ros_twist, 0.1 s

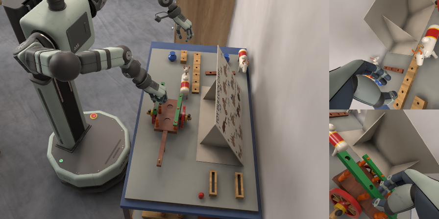R 513 -69 174, 0 0 -100, 97 25 0, 12, tips 13 26 104, 19 51 105, 6 50 106, -8 35 49. L 467 333 184, 8 0 -100, -99 8 -8, 22, tips 12 -22 104, 20 -57 106, 5 -57 105, -8 -34 56. Base. Camera 859 -834 1171, -24 58 -78, 92 40 2

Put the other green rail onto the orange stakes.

right_twist: {linear: {x: 0.026, y: -0.038, z: -0.048}, angular: {x: 0.00, y: 0.01, z: -0.04}}
right_gripper: {position: 0.000}
right_thumb: {thumb_x: 0.000, thumb_y: 0.000, thumb_z: 0.000}
right_index: {index_x: 0.000, index_y: 0.000, index_z: 0.000}
right_middle: {middle_x: 0.000, middle_y: 0.000, middle_z: 0.000}
right_ring: {ring_x: 0.000, ring_y: 0.000, ring_z: 0.000}
left_twist: {linear: {x: -0.001, y: -0.005, z: 0.002}, angular: {x: 0.00, y: 0.00, z: 0.00}}
left_gripper: {position: 0.022}
left_thumb: {thumb_x: 0.000, thumb_y: 0.000, thumb_z: 0.000}
left_index: {index_x: 0.000, index_y: 0.000, index_z: 0.000}
left_middle: {middle_x: 0.000, middle_y: 0.000, middle_z: 0.000}
left_ring: {ring_x: 0.000, ring_y: 0.000, ring_z: 0.000}
cmd_vel: {linear: {x: 0.000, y: 0.000}, angular: {z: 0.00}}
